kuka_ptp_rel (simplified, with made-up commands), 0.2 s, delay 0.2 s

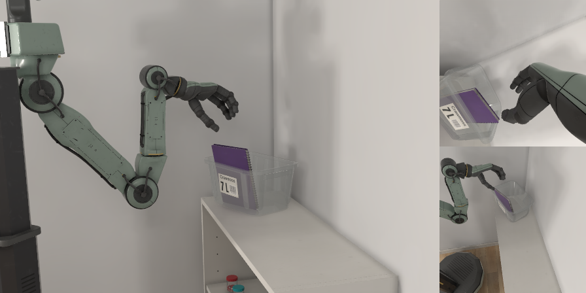R joints 38 34 142 5 -111 -33, 511 -321 295, 26 -56 -79, 93 -8 36, 60, tips 19 16 149, 27 95 150, 5 96 150, -16 96 145. Torso joints 752. Camera -1000 -1254 543, 83 52 -18, 52 -85 -3

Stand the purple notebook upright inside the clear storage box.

; hold
